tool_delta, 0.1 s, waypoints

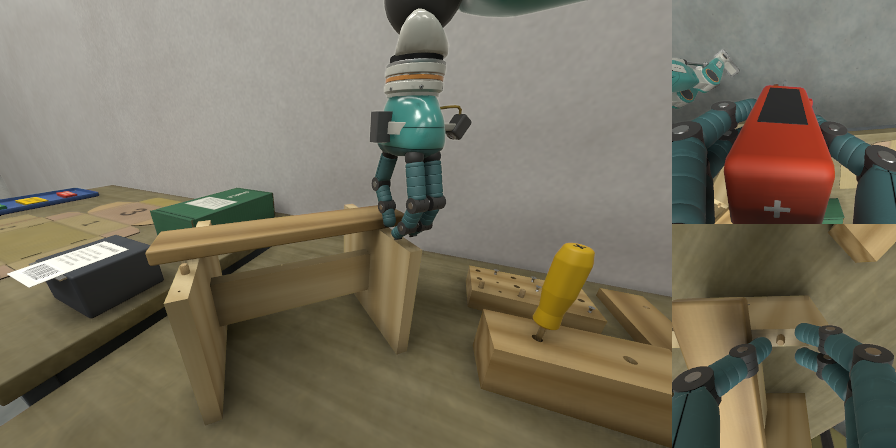R 82 116 295, 0 100 3, 38 3 -93, 19, tips 0 -19 145, 12 17 147, -12 17 146. L -527 -66 -33, -1 100 -2, -84 1 54, 35, tips 0 25 144, 12 -27 146, -12 -27 146. Base. Head 0 22. Camera 1069, 0 38 93, 100 0 0

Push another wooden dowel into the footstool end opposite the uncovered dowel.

R500500499500499501502t500499500i500501500m500501500 L500500499499501500485t500456473i500540480m500539482 B500500500 E504500
